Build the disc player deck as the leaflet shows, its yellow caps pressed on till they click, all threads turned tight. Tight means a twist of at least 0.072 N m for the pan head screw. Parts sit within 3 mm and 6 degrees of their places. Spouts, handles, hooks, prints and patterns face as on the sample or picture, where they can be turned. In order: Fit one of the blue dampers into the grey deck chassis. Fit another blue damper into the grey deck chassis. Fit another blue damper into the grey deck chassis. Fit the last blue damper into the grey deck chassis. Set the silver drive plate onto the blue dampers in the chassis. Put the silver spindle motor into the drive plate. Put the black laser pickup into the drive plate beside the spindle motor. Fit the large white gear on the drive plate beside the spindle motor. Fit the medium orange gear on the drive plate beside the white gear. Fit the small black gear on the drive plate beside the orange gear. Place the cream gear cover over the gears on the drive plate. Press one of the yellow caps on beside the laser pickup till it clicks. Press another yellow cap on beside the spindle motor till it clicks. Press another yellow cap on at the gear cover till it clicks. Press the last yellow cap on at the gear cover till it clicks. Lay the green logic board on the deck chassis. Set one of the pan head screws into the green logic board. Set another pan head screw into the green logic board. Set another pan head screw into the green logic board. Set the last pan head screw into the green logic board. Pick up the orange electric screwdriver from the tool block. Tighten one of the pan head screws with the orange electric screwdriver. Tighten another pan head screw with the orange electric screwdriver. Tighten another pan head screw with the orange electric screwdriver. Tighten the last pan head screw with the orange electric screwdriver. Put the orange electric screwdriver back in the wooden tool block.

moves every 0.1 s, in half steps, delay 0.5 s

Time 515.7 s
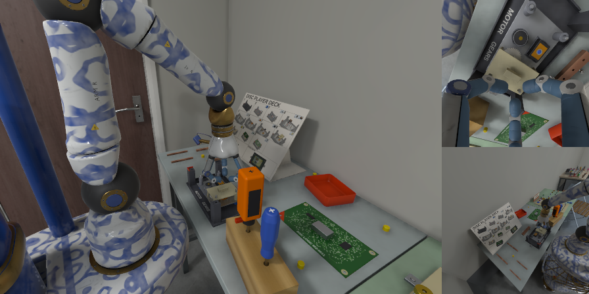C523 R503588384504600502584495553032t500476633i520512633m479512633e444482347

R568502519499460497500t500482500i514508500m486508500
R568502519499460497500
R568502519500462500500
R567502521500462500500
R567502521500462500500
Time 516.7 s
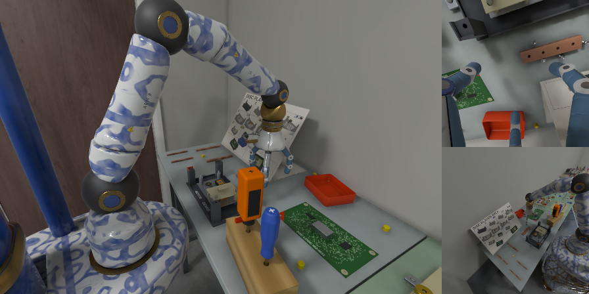C523 R539589395502600501529499596113t500435647i556532647m444532646e474492360

R567502521500462500500
R567502521500462500500
R565504520500462500500
R562506517500464500500
R558512517501466498500
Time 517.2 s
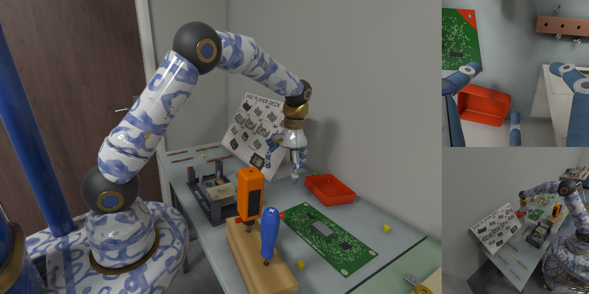C523 R556589400501600500494500600113t500435646i556532647m444532646e489502364

R551516517501470498500
R544520514500476500500
R533528509498482499500
R521532507501488498500
R509524504501494498500
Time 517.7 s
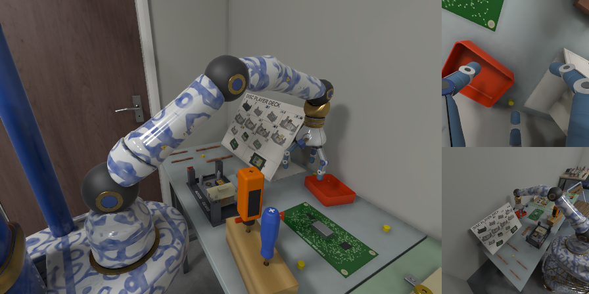C523 R573591405500600500461500592113t500435646i556532647m444532646e503519368

R504518502
R502510501
hold
hold
hold
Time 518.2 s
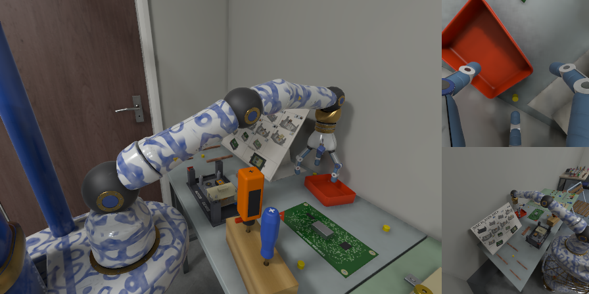C523 R582597408500600500445500584113t500435646i556532647m444532646e509532372

R499512497
R500526496
R500526496
R501520498500498500500
R499512497
